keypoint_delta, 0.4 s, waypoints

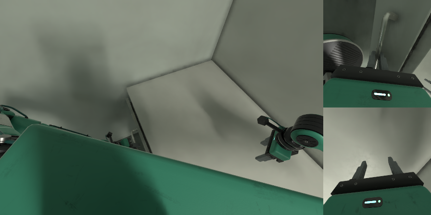R 405 545 143, 0 100 1, 59 -1 81, 66. L -144 774 229, 64 71 29, 65 -70 30, 12. Base. Head 14 57. Camera 1481, 0 84 54, 100 0 0

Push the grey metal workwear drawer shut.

R500500500500500500500500500 L520500506494507495509491502 B500500500
